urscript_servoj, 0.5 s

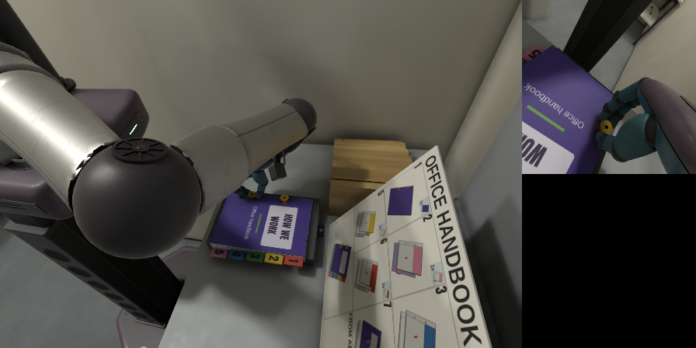R joints 25 94 65 98 117 -82 60, 348 133 61, 0 -1 -100, -100 -9 0, 12, tips 16 33 124, 23 60 125, 6 59 125, -10 42 56, -22 42 51. Torso joints 797. Base. Camera 535 -267 586, -25 64 -72, 97 22 -13
servoj([0.4447, 1.6323, 1.1379, 1.7128, 2.0444, -1.4369, 1.0544])
rq_move(224)
set_thumb([0.016, 0.033, 0.124])
set_index([0.023, 0.060, 0.125])
set_middle([0.006, 0.059, 0.125])
set_ring([-0.010, 0.042, 0.056])
set_little([-0.022, 0.042, 0.051])
set_torso([0.797])
set_base([0.000, 0.000, 0.0000])

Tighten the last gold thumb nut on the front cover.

servoj([0.8400, 1.6141, 1.0528, 1.9731, 1.9779, -0.7394, 1.9505])
rq_move(255)
set_thumb([0.015, 0.046, 0.120])
set_index([0.023, 0.055, 0.124])
set_middle([0.006, 0.053, 0.122])
set_ring([-0.010, 0.043, 0.056])
set_little([-0.021, 0.042, 0.051])
set_torso([0.803])
set_base([0.000, 0.000, 0.0001])
